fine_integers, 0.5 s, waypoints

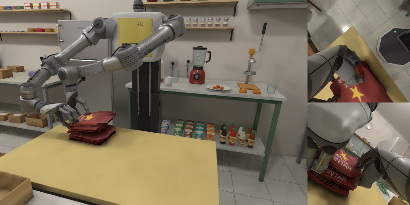R 535 -175 87, 1 67 -75, 1 75 67, 39, tips 14 23 134, 25 79 135, 7 77 135, -11 77 131. L 414 -183 81, 1 71 -71, 0 71 71, 35, tips 14 -22 134, 25 -74 133, 7 -73 133, -11 -74 131. Base. Camera 1248 422 472, -92 -25 -31, -26 96 2
53511,-17460,8690,131,29286,11157,3874,1413,2329,13359,2495,7903,13473,655,7742,13497,-1121,7665,13134,41419,-18319,8070,75,28985,11980,3548,1384,-2171,13397,2451,-7361,13331,654,-7317,13326,-1120,-7407,13146,0,0,0

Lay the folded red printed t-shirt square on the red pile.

53544,-17665,9085,129,29282,11172,3810,1399,2282,13411,2471,7751,13539,646,7862,13476,-1118,7876,13121,41421,-18403,8308,101,28983,12085,4161,1384,-2371,13397,2453,-8165,13485,645,-8053,13580,-1119,-7832,13141,-4,-21,-5
